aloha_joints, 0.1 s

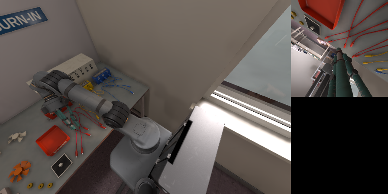R joints -6 -8 59 64 -21 121 -104, 475 191 93, -69 19 -69, 65 -23 -72, 24. Torso joints 703. Base. Camera -18 110 727, 33 -47 -82, -82 -58 0
[-0.107, -0.139, 1.037, 1.117, -0.360, 2.120, -1.820, 0.19, 0.703, 0.000, 0.000, 0.000]

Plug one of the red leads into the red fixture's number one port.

[-0.163, -0.204, 1.173, 0.864, -0.653, 2.395, -2.138, 0.19, 0.703, 0.000, 0.000, 0.000]
